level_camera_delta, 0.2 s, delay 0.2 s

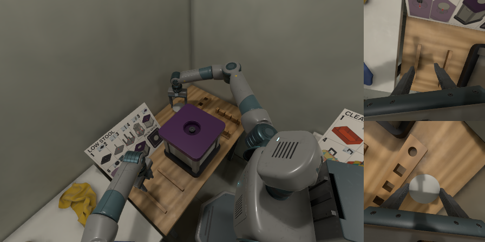R -71 956 889, 0 100 0, -99 0 17, 92. L -217 877 297, 0 100 0, 34 0 94, 60. Base. Camera 1018, -4 79 62, 100 5 0

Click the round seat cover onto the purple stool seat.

R499493500500500500490 L500500500 B500500500
